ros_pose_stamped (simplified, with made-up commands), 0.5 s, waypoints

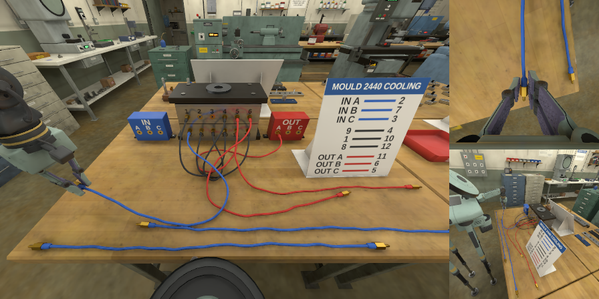R 554 286 84, -1 0 -100, -83 56 0, 14. Base. Head -14 41. Camera 237 -21 406, 73 -19 -66, -25 -97 0
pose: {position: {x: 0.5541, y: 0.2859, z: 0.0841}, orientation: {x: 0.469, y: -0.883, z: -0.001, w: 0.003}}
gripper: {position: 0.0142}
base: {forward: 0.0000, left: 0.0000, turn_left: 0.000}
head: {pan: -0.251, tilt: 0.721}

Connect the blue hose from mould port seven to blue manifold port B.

pose: {position: {x: 0.6468, y: 0.2295, z: 0.0968}, orientation: {x: 0.182, y: -0.983, z: 0.000, w: -0.001}}
gripper: {position: 0.0003}
base: {forward: 0.0000, left: 0.0001, turn_left: 0.000}
head: {pan: -0.252, tilt: 0.718}
